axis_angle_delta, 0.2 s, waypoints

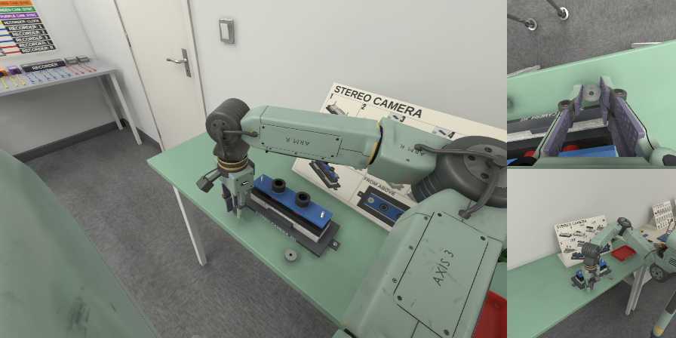R 468 311 45, 0 -1 -100, 26 97 -1, 24. Base. Camera 222 54 476, 59 49 -65, 63 -77 0

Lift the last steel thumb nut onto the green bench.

position: 0.0 0.0 -1.9; rotation: 0.04 -0.06 -1.00 7.8; gripper: 2.1
base: 0.0 0.0 0.0
